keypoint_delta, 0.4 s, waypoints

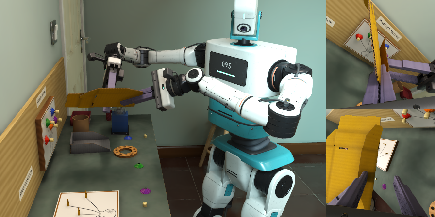R -185 423 1260, 0 58 -82, -26 79 56, 60. L -122 395 1211, -91 36 22, -16 -77 61, 1. Base. Camera 657, 1 33 94, 100 -2 0

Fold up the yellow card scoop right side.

R502513490504500498501506505 L498497509503509497502501501 B500500500
